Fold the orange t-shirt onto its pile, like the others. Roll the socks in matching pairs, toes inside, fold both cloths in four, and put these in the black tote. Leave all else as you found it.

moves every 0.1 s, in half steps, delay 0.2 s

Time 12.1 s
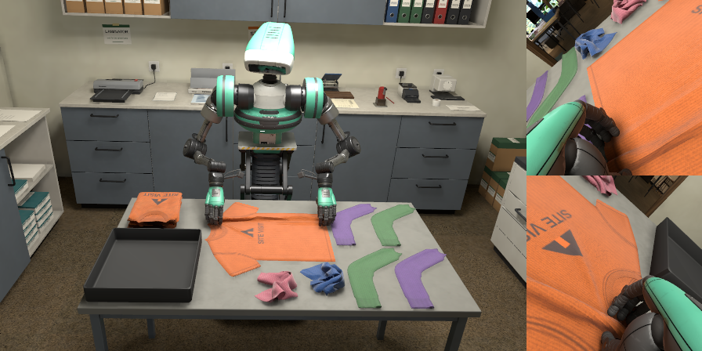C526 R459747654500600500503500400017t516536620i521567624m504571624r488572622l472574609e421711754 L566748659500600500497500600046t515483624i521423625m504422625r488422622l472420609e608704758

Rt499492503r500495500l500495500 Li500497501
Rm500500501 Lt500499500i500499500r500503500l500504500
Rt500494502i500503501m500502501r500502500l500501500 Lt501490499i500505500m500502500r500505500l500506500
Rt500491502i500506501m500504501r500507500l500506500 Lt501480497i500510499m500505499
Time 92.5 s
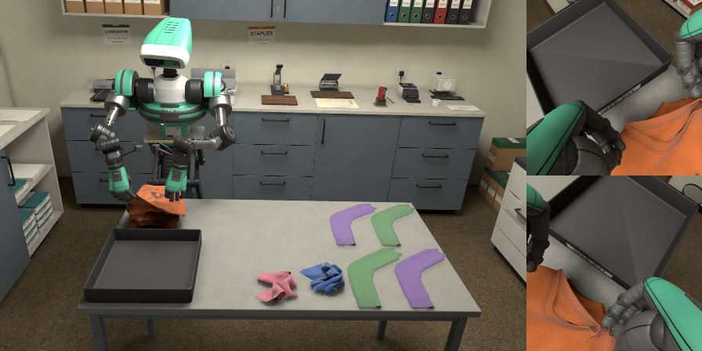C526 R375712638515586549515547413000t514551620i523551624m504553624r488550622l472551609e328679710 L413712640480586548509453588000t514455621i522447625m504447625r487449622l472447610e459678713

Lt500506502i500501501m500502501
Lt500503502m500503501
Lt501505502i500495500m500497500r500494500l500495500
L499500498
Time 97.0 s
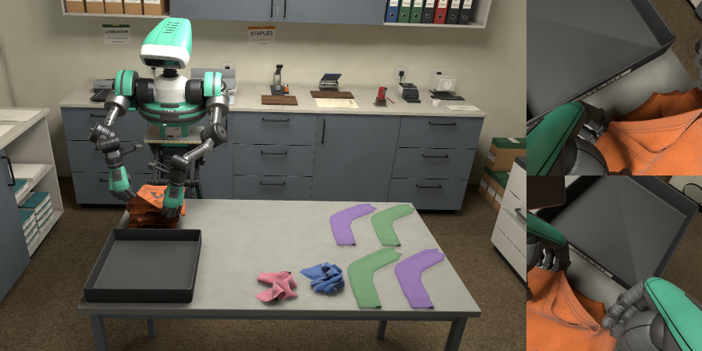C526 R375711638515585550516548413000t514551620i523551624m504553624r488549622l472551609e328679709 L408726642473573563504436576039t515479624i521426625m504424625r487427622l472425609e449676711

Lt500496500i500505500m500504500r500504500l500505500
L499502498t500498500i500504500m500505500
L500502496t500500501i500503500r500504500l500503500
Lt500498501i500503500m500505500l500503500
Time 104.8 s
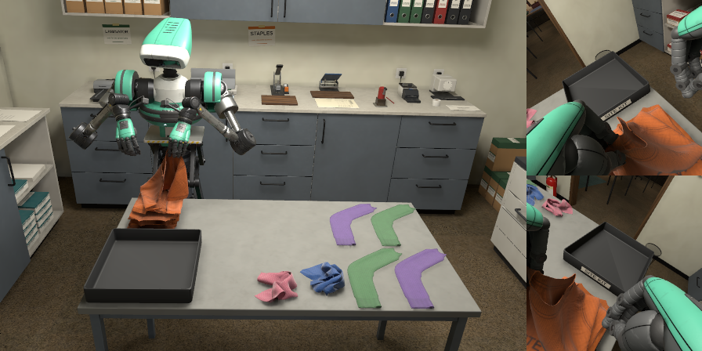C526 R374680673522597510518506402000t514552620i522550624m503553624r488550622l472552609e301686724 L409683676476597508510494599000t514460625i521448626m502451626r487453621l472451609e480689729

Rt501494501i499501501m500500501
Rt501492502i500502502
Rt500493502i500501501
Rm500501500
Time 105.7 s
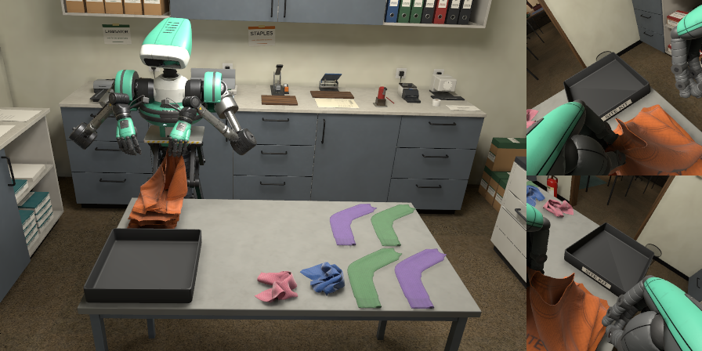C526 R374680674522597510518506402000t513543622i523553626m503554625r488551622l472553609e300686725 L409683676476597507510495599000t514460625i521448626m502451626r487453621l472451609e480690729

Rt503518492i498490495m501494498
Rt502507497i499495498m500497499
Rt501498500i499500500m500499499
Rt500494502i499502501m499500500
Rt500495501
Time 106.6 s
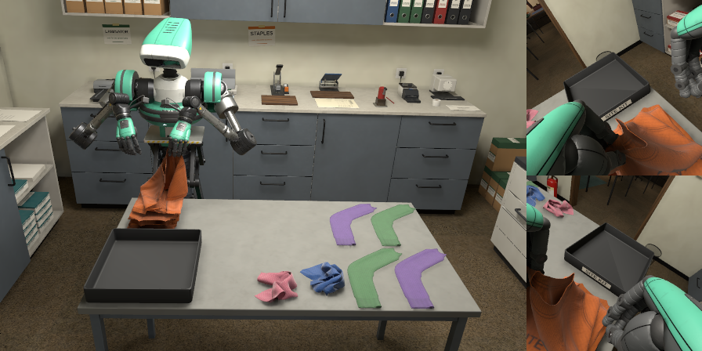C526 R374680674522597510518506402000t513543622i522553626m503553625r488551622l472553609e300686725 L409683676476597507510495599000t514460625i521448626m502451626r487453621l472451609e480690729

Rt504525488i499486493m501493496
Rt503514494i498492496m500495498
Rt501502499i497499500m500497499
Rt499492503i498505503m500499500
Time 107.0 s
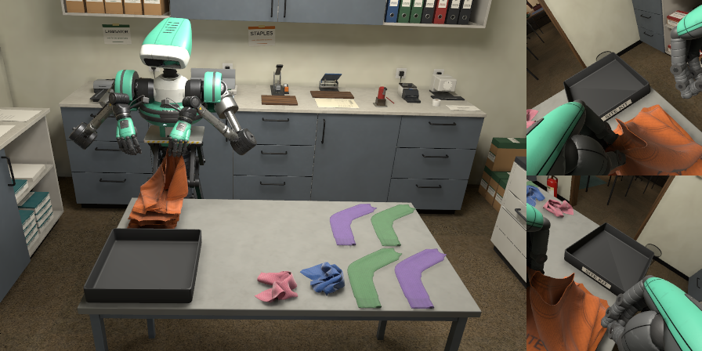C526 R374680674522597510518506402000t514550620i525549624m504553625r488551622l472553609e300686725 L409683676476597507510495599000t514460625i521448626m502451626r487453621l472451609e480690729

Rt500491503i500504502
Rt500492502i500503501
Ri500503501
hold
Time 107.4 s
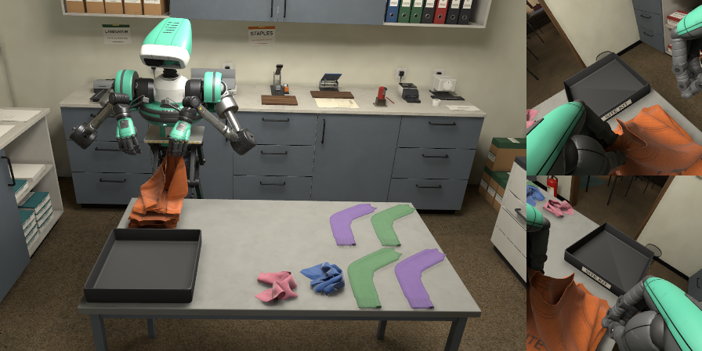C526 R374680674522597510518505402000t513549620i523551625m504553625r488551622l472553609e300686725 L409683676476597507510495599000t514460625i521448626m502451626r487453621l472451609e480690729

hold
hold
Rt500504498i500496498m500499499
Rt501516493i499490495m500496497
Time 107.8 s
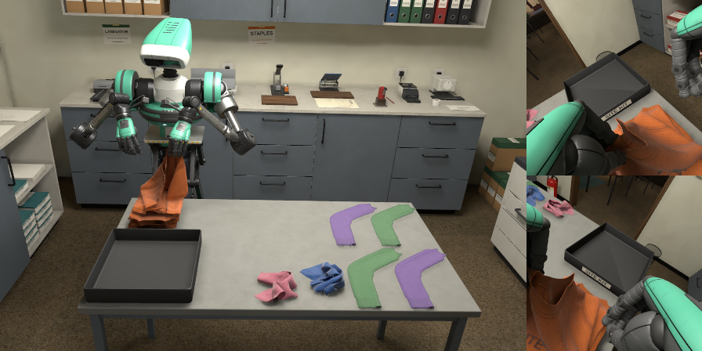C526 R374680674522597510518506402000t514544621i523554626m504552625r488551622l472553609e300686725 L409683676476597507510495599000t514460625i521448626m502451626r487453621l472451609e480690729

Rt502524487i498486493m501493496
Rt501514494i498492497m501495498
Rt499488504i499503502m500498501
Rt498490504
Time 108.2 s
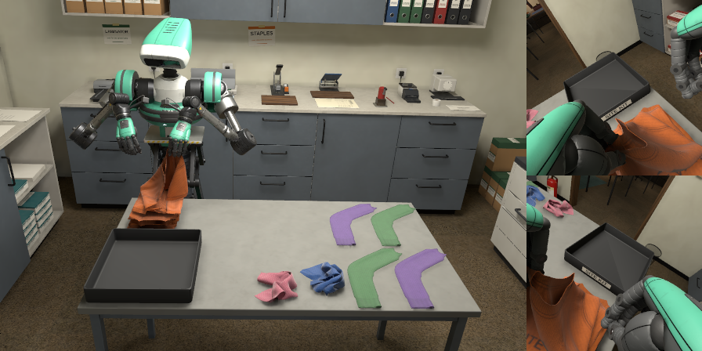C526 R374680674522597510518506402000t514550619i524548623m504553625r488551622l472553609e300686725 L409683676476597507510495599000t514460625i521448626m502451626r487453621l472451609e480690729

Rt499492503
Rt499492501i500505501m500505500r500506500l500506500
R500498493499494498500i500506501m500505500
R502498485499488498500t500496500m500505500r500506500l500505500
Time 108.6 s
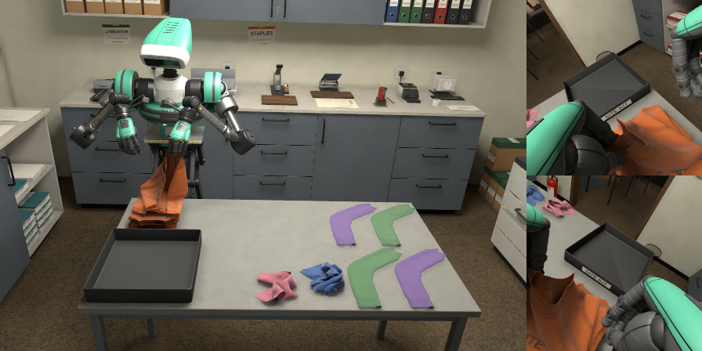C526 R374680674522597510518505402000t512539623i523553626m504552625r488552622l472554609e300686725 L409683676476597507510495599000t514460625i521448626m502451626r487453621l472451609e480690729

R504498476499482498500t501496501i499506500m500505500r500505500l500505500
R508496471499478498500i499504499r500504500l500504500
R510496470499474498500t502495501i499506499m500506500r500506500l500506500
R511498472498474497500t501497501i499502500m500503500r500503500l500503500 L500500500
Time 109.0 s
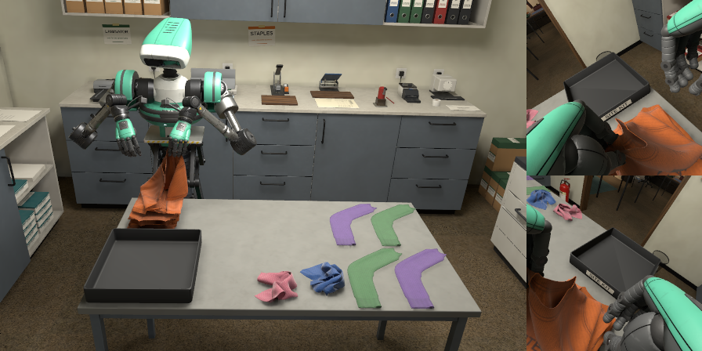C526 R375680669522597512530505405011t513534623i522560626m504559625r488559622l472561609e301685723 L409683676476597507510495599000t514460625i521448626m502451626r487453621l472451609e480690729

R512498474498474497500t501494501i500506500m500506500r500507500l500507500
R515498474499476498500t501497500i500502500m500503500r500503500l500503500
R516498476499476498500t501493500i500507500m500507500r500507500l500507500
R519498477498474497500t501499500i499501499m500501500r500501500l500501500
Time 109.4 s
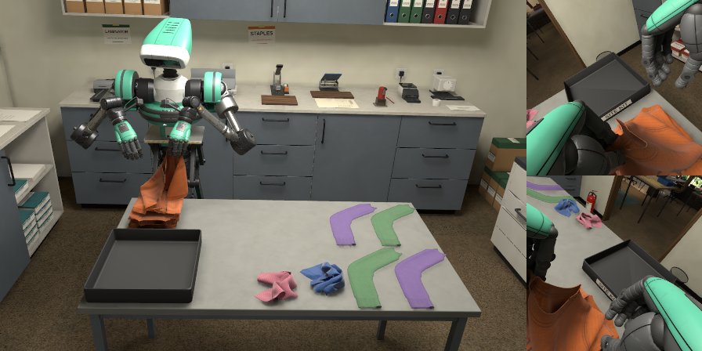C526 R378679664521596516548504412022t514528624i522565626m504565625r488566622l472568609e304684720 L409683676476597507510495599000t514460625i521448626m502451626r487453621l472451609e480690729

R519500477498474497500t501495500i499505499m500506500r500506500l500506500
R518500480498476497500t500499500i500501500m500502500r500502500l500502500
R519500481499476498500t500493500i500507500m500507500r500507500l500507500
R519500481499474498500t500497500i500502500m500502500r500502500l500502500
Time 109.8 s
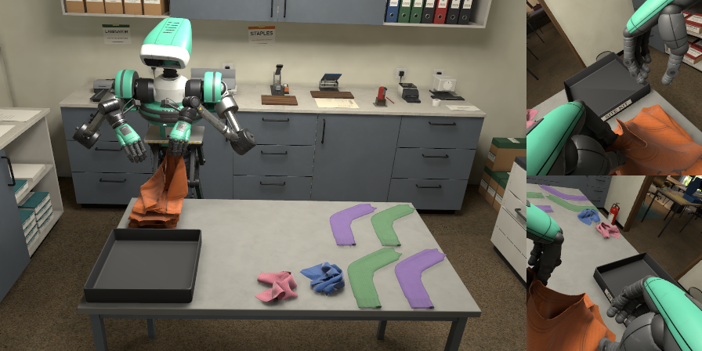C526 R381679659520596518562502422029t515525624i521569625m504569625r488570622l472572609e307683718 L409683676476597507510495599000t514460625i521448626m502451626r487453621l472451609e480690729

R522502482498472497500t500493500i500507500m500507500r500506500l500506500
R526504482497472495500t500495500r500505500l500505500
R532508483500470496500
R536512483500470496500
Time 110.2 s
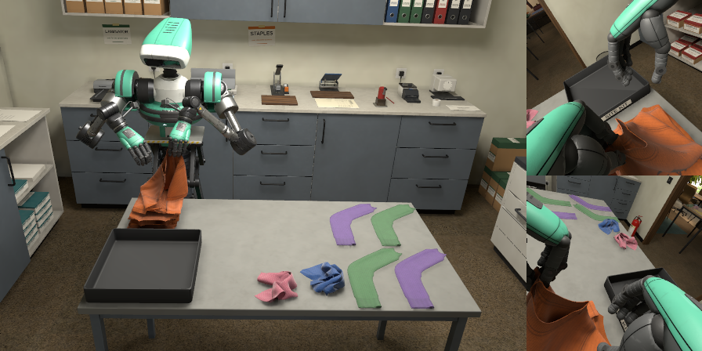C526 R386680655518596522578499438043t515518624i521576625m504577626r488577622l472579609e314680713 L409683676476597507510495599000t514460625i521448626m502451626r487453621l472451609e480690729

R539516483500470496500
R540520485499470494500
R541522487499470494500
R540524489500470496500
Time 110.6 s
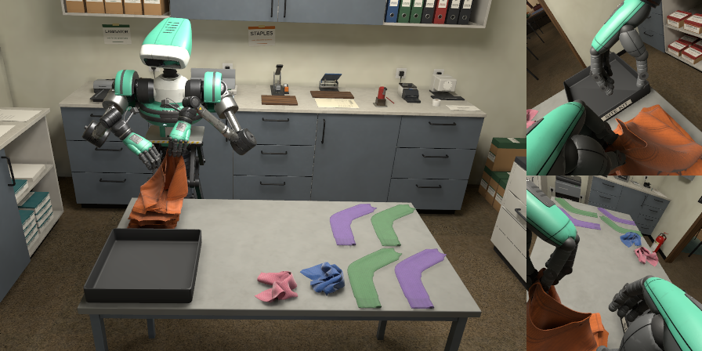C526 R394683651516595526591496458046t515516624i521577626m504578626r488578622l472580609e324676709 L409683676476597507510495599000t514460625i521448626m502451626r487453621l472451609e480690729

R534524491500470496500
R526526493500470496500
R518526498498476497500
R511524503498486497500
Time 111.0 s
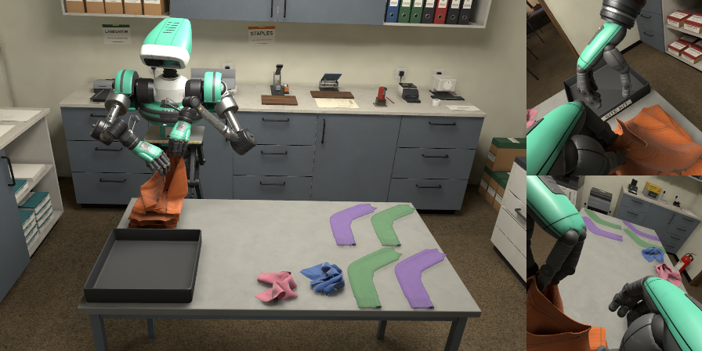C526 R401688649513595529597493477046t515516624i521577626m504578626r488578622l472580609e331673707 L409683676476597507510495599000t514460625i521448626m502451626r487453621l472451609e480690729

R507528507499494498500
R505532511
R504532514
R502530515
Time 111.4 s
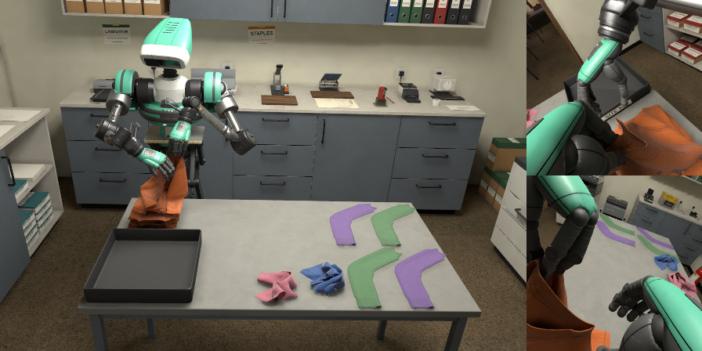C526 R404694650512595529599492486046t515516624i521577626m504578626r488578622l472580609e336673706 L409683676476597507510495599000t514460625i521448626m502451626r487453621l472451609e480690729

R500526516
R500524516
R499522514
R499518514
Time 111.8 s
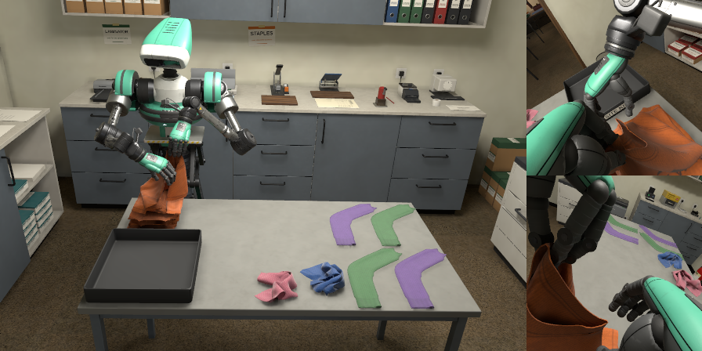C526 R404700653512595529599492486046t515516624i521577626m504578626r488578622l472580609e334678709 L409683676476597507510495599000t514460625i521448626m502451626r487453621l472451609e480690729

R499518514
R498516513
R499512510
R500506507
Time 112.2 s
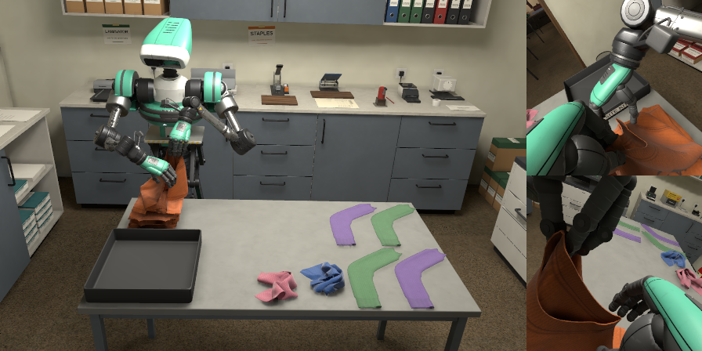C526 R404704656512595529599492486046t515516624i521577626m504578626r488578622l472580609e332682711 L409683676476597507510495599000t514460625i521448626m502451626r487453621l472451609e480690729

hold
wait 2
Rt500506500i500495500m500495500r500495500l501495500
hold
Rt500506500i500495500m500495500r500495500l500495500
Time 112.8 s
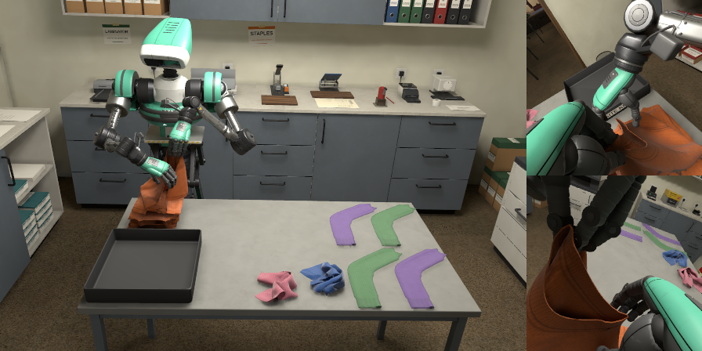C526 R404706657512595529599492486046t515516624i521577626m504578626r488578622l472580609e331684712 L409683676476597507510495599000t514460625i521448626m502451626r487453621l472451609e480690729

Rt500502500i500498500m500499500r500496500l500496500
Rt501510498i500494499m500497499r500497500
Rt500501500i500499500m500499500
Rt501508498i500495499m500496499
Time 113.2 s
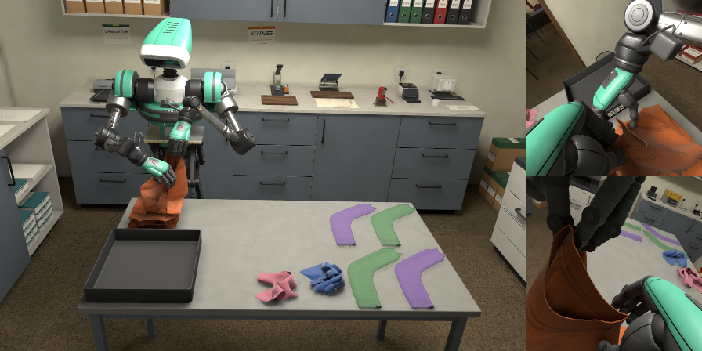C526 R404706657512595529599492486034t515523624i521572625m504573625r488572622l472574609e331684712 L409683676476597507510495599000t514460625i521448626m502451626r487453621l472451609e480690729

Rt500496501i500501500m500499500
Rt500501501i500496500m500495500r500495500l500495500
hold
Rt500503500m500496500r500495500l500495500
Rt500504500i500496500m500495500r500496500l500496500
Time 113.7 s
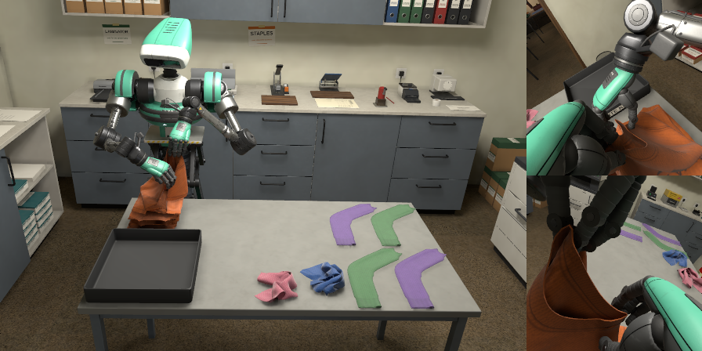C526 R404706657512595529599492486027t515526624i521568625m504569625r488570622l473572609e331684712 L409683676476597507510495599000t514460625i521448626m502451626r487453621l472451609e480690729

Rt500507499m500499500r500495500l500495500
Rt500501500i500499500m500499500r500498500l500498500
Rt500503499i500498500m500499500r500497500l500497500
Rt501512496i500493498m500495499r500496500l500496500
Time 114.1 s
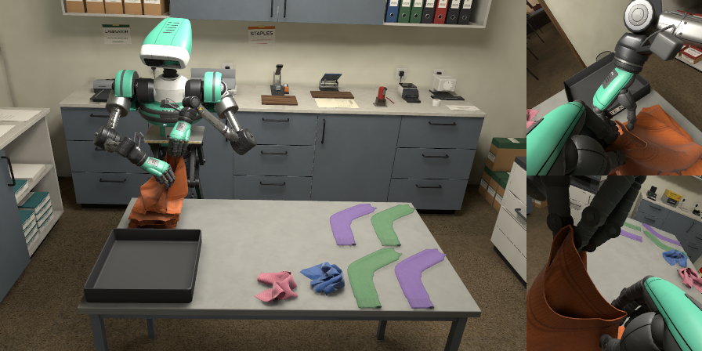C526 R404706657512595529599492486017t515531624i521563625m504564625r488563622l472565609e331684712 L409683676476597507510495599000t514460625i521448626m502451626r487453621l472451609e480690729

Rt500503500i500496500m500496500r500495500l500495500
Ri500497500m500496500r500495500l500494500
Rt499497502i500499501m500496500r500495500l500494500
Rt499501501i500497500m500496500r500495500l500494500
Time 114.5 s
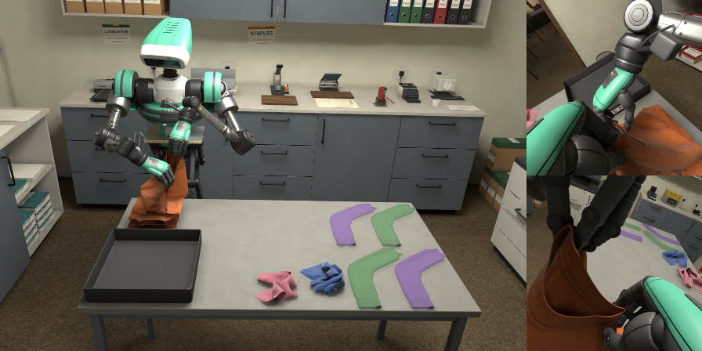C526 R404706657512595529599492486005t516539622i521558624m504560625r488559622l472560609e331684712 L409683676476597507510495599000t514460625i521448626m502451626r487453621l472451609e480690729

Ri500496500m500496500r500494500l500494500
Rt500504500i500496500m500496500r500494500l500494500
Rt500504500i500496500m500496500r500494500
Rt500504500i500496500m500496500
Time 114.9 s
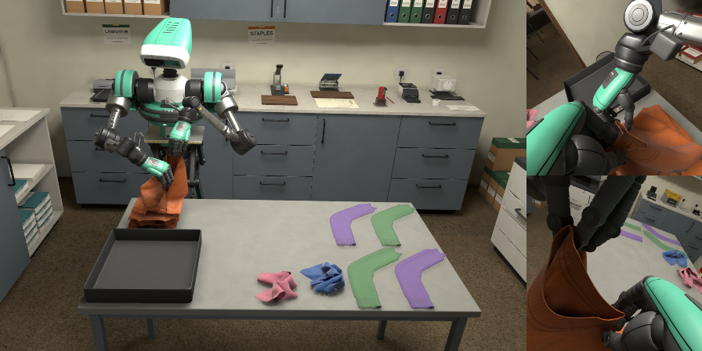C526 R404706657512595529599492486004t515537624i521556625m504556625r488552622l472553610e331684712 L409683676476597507510495599000t514460625i521448626m502451626r487453621l472451609e480690729

Rt500505500i500495500m500495500
Rt500507500i500494499m500495500
Rt500506499i500495499m500499500
Rt501518493i499490496m501495497
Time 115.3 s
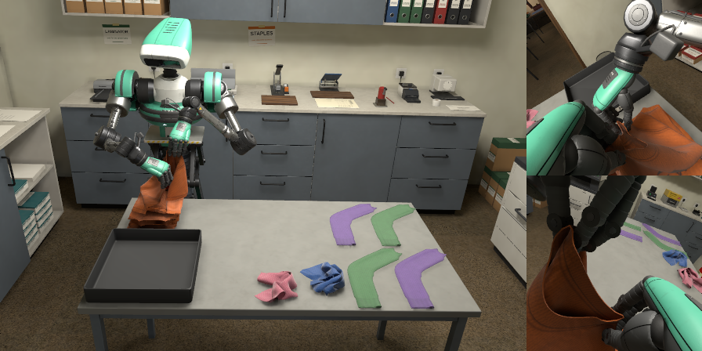C526 R404706657512595529599492486000t515538625i521553626m504552626r488547622l472549609e331684712 L409683676476597507510495599000t514460625i521448626m502451626r487453621l472451609e480690729

Rt503530487i498483493m501491495
Rt504537482i497480491m501488494
hold
Rm502492496
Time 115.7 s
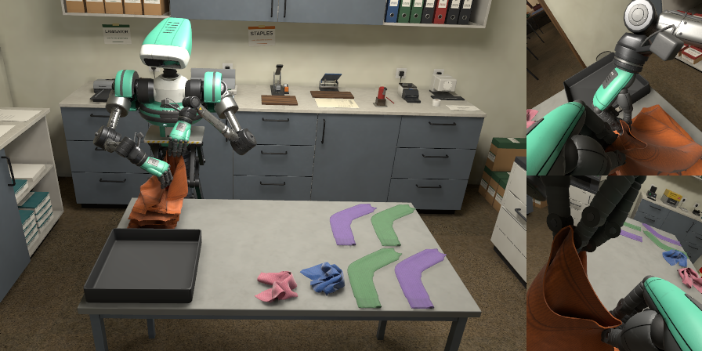C526 R404706657512595529599492486000t515537626i522551626m504551626r488546622l472549609e331684712 L409683676476597507510495599000t514460625i521448626m502451626r487453621l472451609e480690729

Rt505535484
Rm502491496
hold
Rm501490495
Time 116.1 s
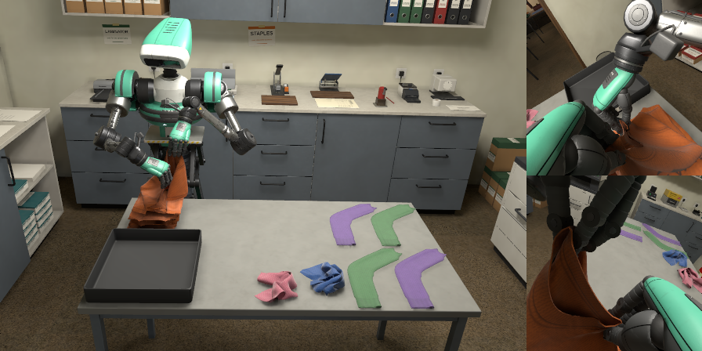C526 R404706657512595529599492486000t514541625i524552626m504550626r488546622l472549609e331684712 L409683676476597507510495599000t514460625i521448626m502451626r487453621l472451609e480690729

Rt505534484i495479491
R498498501m503490495
R493494500500506500500
R486488499501514502500
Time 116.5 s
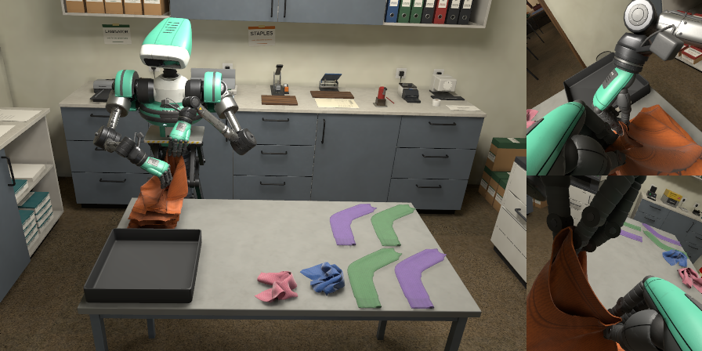C526 R404706657512595529599492486000t514542625i523552626m504549626r488546622l472549609e331684712 L409683676476597507510495599000t514460625i521448626m502451626r487453621l472451609e480690729

R478482502501520502500
R473478502499526503500m499489494
R472478503499528503500
R474478504499526503500
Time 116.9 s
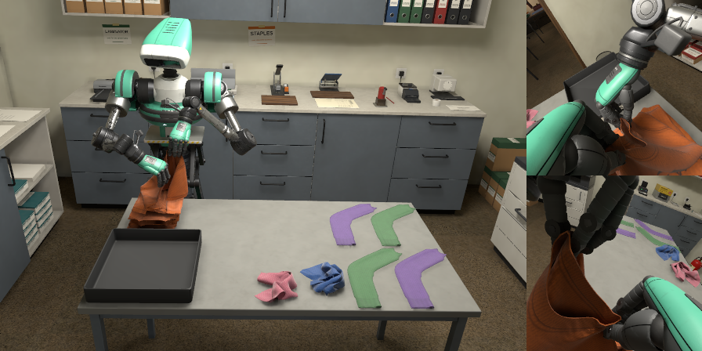C526 R401703657515595528597493475000t514542625i523552626m506550626r488546622l472549609e326686714 L409683676476597507510495599000t514460625i521448626m502451626r487453621l472451609e480690729

R474478504502526503500t505535483i496478490
R477478505502528503500
R477480505499528503500
R478480506499526503500 L497498499
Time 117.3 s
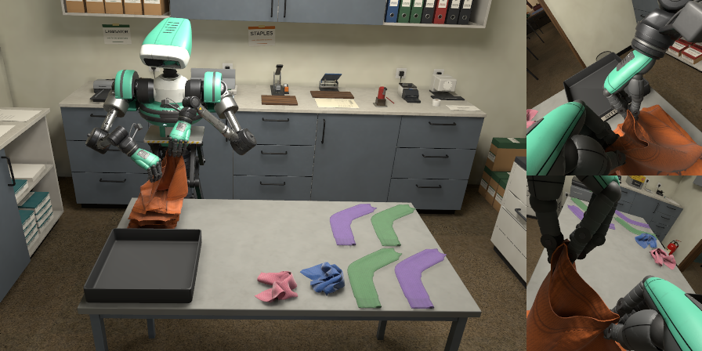C526 R396699658517595525591495458000t513542625i523553626m502549626r488546622l472549609e320688716 L409683676476597507510495599000t514460625i521448626m502451626r487453621l472451609e480690729

R478478506502526503500e470498512
R479480508502526503500
R480482510502526503500
R481484511502526503500
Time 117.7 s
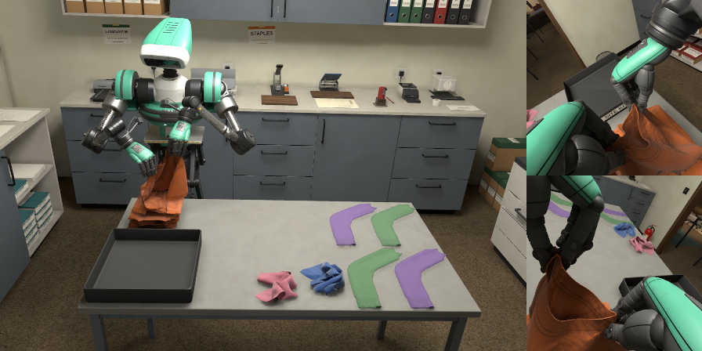C526 R391695659520596522580497440000t513543625i521553626m502549626r488546622l472549609e314689719 L409683676476597507510495599000t514460625i521448626m502451626r487453621l472451609e480689729

R480482513502528503500
R482482516502528503500 L498500501
R483482518502526503500
R483484518503526505500
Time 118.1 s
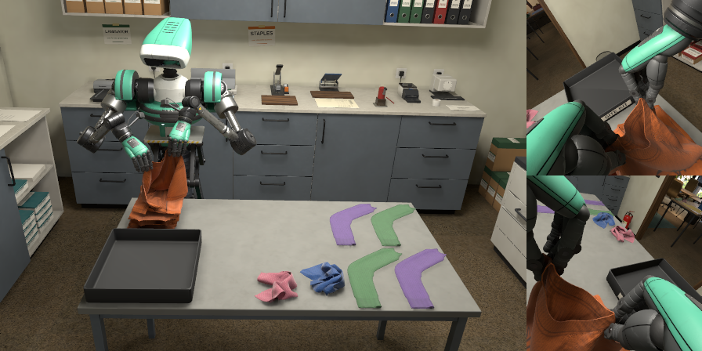C526 R387691661522596519567499425000t513543625i521553626m502549626r488546622l472549609e309689722 L409683676476597507510495599000t514460625i521448626m502451626r487453621l472451609e480689729

R482484520501526506500
R483484522500526504500
R484484524502526503500
R484484524502528503500
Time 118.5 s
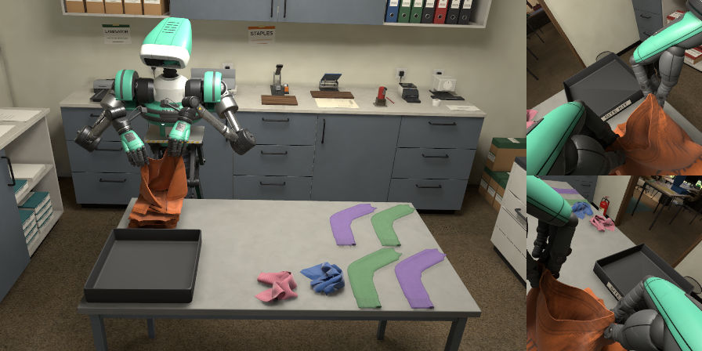C526 R383687666522596515548502412000t513543625i521553626m502549626r488546622l472549609e305689724 L409683676476597507510495599000t514460625i521448626m502451626r487453621l472451609e480689729

R485486526502528503500
R488488526502524503500
R492490521502518503500 L498500501
R494492513502514503500
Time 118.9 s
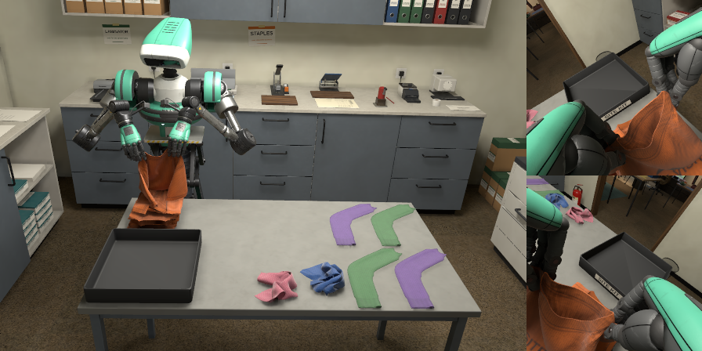C526 R379684671523597511529504404000t513543625i521553626m502549626r488546622l472549609e303689725 L409683676476597507510495599000t514460625i521448626m502451626r487453621l472451609e480689729

R497496507
L500498500
hold
hold
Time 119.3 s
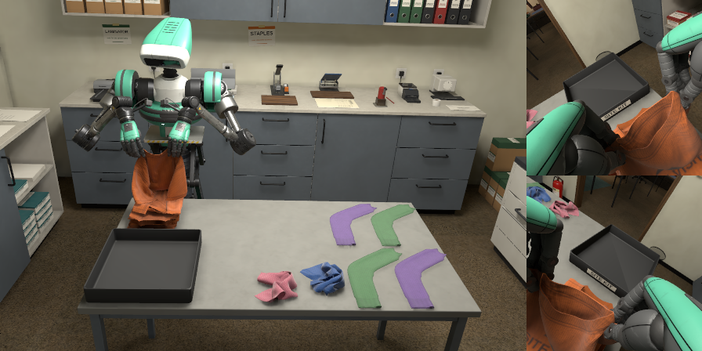C526 R378683673522597510521505402000t513543625i521553626m502549626r488546622l472549609e303688724 L408683676476597507510495599000t514460625i521448626m502451626r487453621l472451609e480689729

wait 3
R499496503 L499498503
R500490507497500499500 L501494506498500501500
R500486512 L501492509496500500500
R500484516496500500500 L500490512496500500500
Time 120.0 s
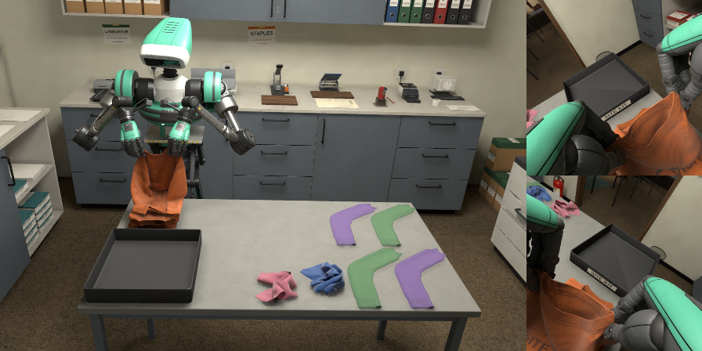C526 R378682674522597510521505402000t513543625i521553626m502549626r488546622l472549609e303688724 L408683676476597507510495599000t514460625i521448626m502451626r487453621l472451609e480689729

R500482516494500499500 L501490513496500500500
R499484517 L501488513496500500500
R499484517496500498500 L500490512496500500500
R500484516494500499500 L500488512496500500500
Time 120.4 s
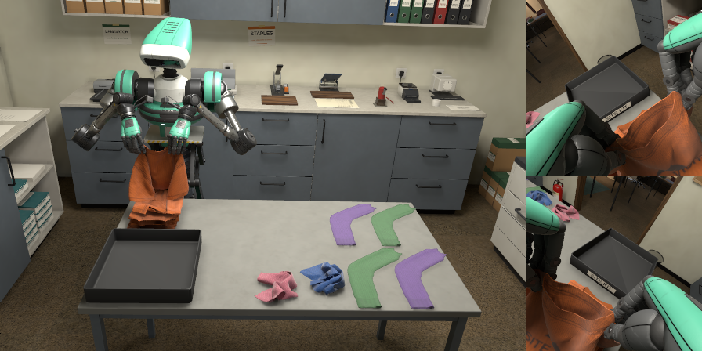C526 R378679676523597507521502402000t513543625i521553626m502549626r488546622l472549609e303688724 L409681678476597504510498599000t514460625i521448626m502451626r487453621l472451609e481689730

R500482516e492490495 L500490512496500500500
R501482513497500499500e487484494 L500490512496500500500
R500486512497500499500e486484497 L501492509
R501492509497500499500e487486498 L501494506497500499500
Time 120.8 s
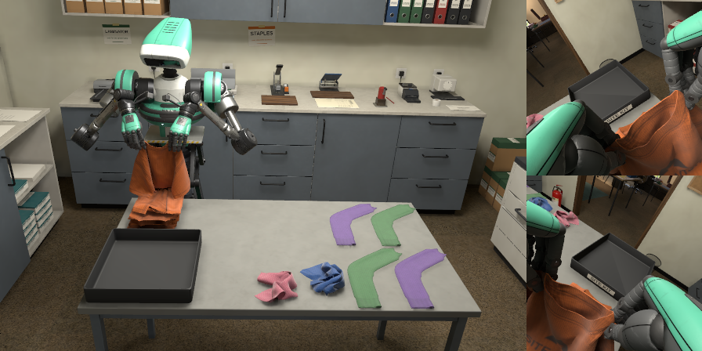C526 R378676680524597504521499402000t513543625i521553626m502549626r488546622l472549609e302687724 L409679681475597501510502599000t514460625i521448626m502451626r487453621l472451609e481689730

R500494504e490490499 L500496504
hold
hold
hold
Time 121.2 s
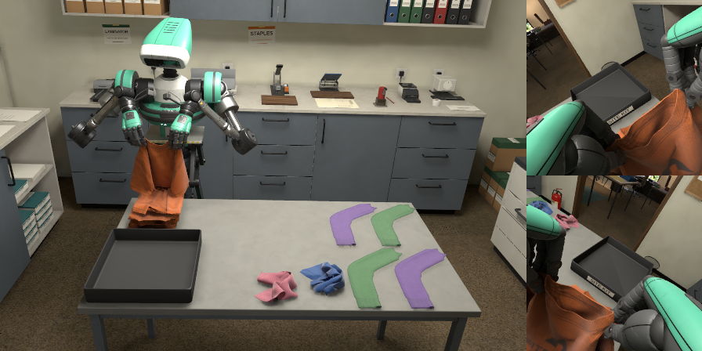C526 R378674681524597502521497402000t513543625i521553626m502549626r488546622l472549609e299684724 L409678682476597499510504599000t514460625i521447626m502451626r487453621l472451609e482689730

hold
hold
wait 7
R500500500498494501500 L499500498498506501500
R502502499496488500500 L499500498497512499500
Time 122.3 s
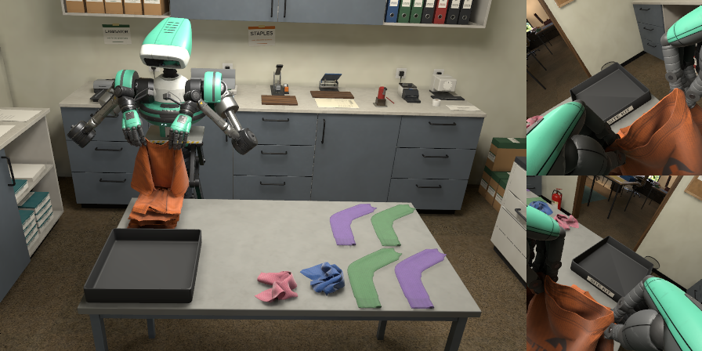C526 R378674681524597502521497402000t513543625i521553626m502549626r488546622l472549609e299684724 L409678682476597499510504599000t514460625i521447626m502451626r487453621l472451609e482689730

R501502497494482501500 L499500498496518498500
R501502497494478501500 L499500498493524497500
R501502497494476501500 L498500497493526497500
R501502497492476502500 L498502497493526497500
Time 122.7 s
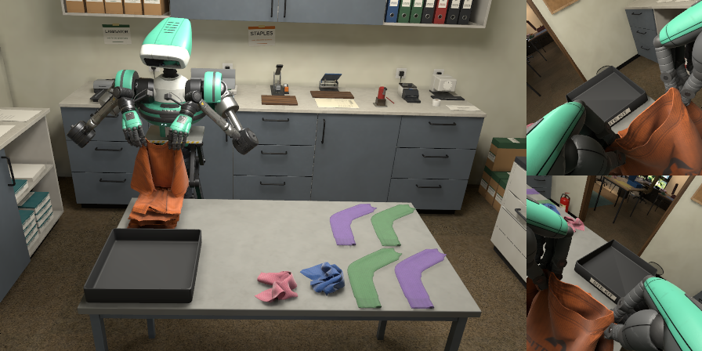C526 R379674681523597502529495404000t513543625i521553626m502549626r488546622l472549609e298684725 L408678682476597499518505598000t514460625i521448626m502451626r487453621l472451609e483689731

R501502497492476502500 L498502497492526498500
R501502497494476501500 L499500498492524498500
R501502497494476501500 L499500498493524497500
R501502497494476501500 L496500498493526497500
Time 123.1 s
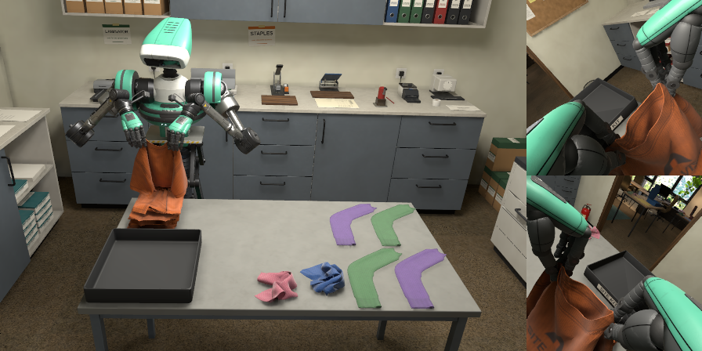C526 R379675680521598501548490413000t513543625i521553626m502549626r488546622l472549609e296684727 L408678681478598498539510591000t514460625i521447626m502451626r487453621l472451609e486689734

R502504496492476502500 L496500498493526497500
R500504496492476502500 L498502497493524497500
R501502497494476501500 L498502497494524499500
R501502497494476501500 L499500498494526499500
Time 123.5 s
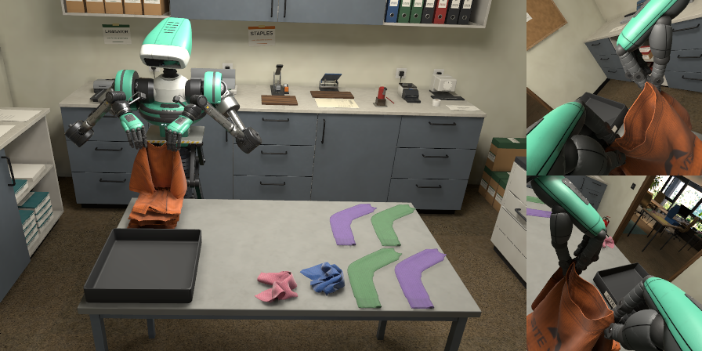C526 R379676680519598499563487424000t513543625i521553626m502549626r488546622l472549609e294685728 L408678680480598498556513582000t514460625i521447626m502451626r487453621l472451609e487689734

R501502497494474501500 L498500497492526498500
R501502497492474502500 L498500497492524498500
R502502496492476502500 L498502497493524497500
R502502496494476501500 L499502498493526497500
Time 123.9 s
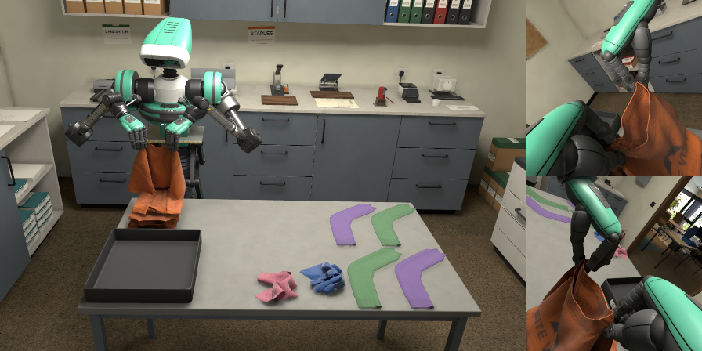C526 R379676679518598499575485435000t513543625i521553626m502549626r488546622l472549609e294685729 L407679680481598497569516571000t514460625i521447626m502451626r487453621l472451609e487689734

R501502497494476501500 L497500499493526497500
R501502497494476501500 L496500498493526497500
R501502497494476501500 L496500498493526497500
R501504497492476502500 L498500497493524497500
